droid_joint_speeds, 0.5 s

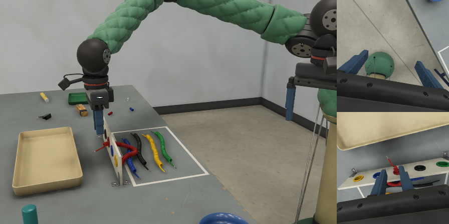R joints -46 121 24 88 114 -66 49, 774 -647 101, 0 0 -100, -61 -79 0, 28. L joints 88 20 -76 104 -89 103 -96, 690 -87 212, 0 0 -100, 0 -100 0, 110. Torso joints 574. Camera 1439 6 459, -80 -50 -32, -53 85 1

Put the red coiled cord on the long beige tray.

[-0.15, 0.02, 0.05, -0.04, -0.03, 0.09, -0.29, 0.74, 0.00, 0.00, 0.00, 0.00, 0.00, 0.00, 0.00, 0.00, 0.000]
